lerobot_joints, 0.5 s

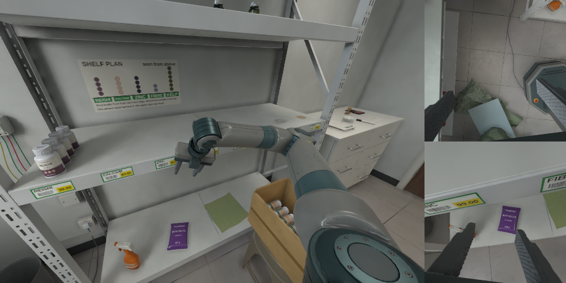R joints 81 61 -67 134 66 -92 -79, 573 -298 709, 54 1 -84, -47 -83 -30, 63. L joints -19 146 18 48 138 -115 -11, 503 550 1105, 0 0 -100, 0 -100 0, 128. Torso joints 603. Base. Head -40 28. Camera 124 -59 1108, 68 -57 -46, -64 -77 0
{"right_j1.pos": 80.6, "right_j2.pos": 61.2, "right_j3.pos": -66.7, "right_j4.pos": 133.6, "right_j5.pos": 66.5, "right_j6.pos": -92.2, "right_j7.pos": -78.5, "right_grip.pos": 49, "left_j1.pos": -18.5, "left_j2.pos": 145.8, "left_j3.pos": 18.5, "left_j4.pos": 48.2, "left_j5.pos": 138.2, "left_j6.pos": -115.0, "left_j7.pos": -11.2, "left_grip.pos": 100, "t1.pos": 603.5, "forward.pos": 0.0, "left.pos": 0.0, "turn_left.pos": 0.0, "pan.pos": -40.1, "tilt.pos": 27.5}

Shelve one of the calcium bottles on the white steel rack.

{"right_j1.pos": 71.6, "right_j2.pos": 77.9, "right_j3.pos": -67.4, "right_j4.pos": 132.9, "right_j5.pos": 69.2, "right_j6.pos": -85.1, "right_j7.pos": -76.6, "right_grip.pos": 49, "left_j1.pos": -18.6, "left_j2.pos": 145.9, "left_j3.pos": 18.5, "left_j4.pos": 48.2, "left_j5.pos": 138.1, "left_j6.pos": -115.0, "left_j7.pos": -11.3, "left_grip.pos": 100, "t1.pos": 603.5, "forward.pos": -0.1, "left.pos": -0.1, "turn_left.pos": 0.0, "pan.pos": -40.1, "tilt.pos": 27.5}
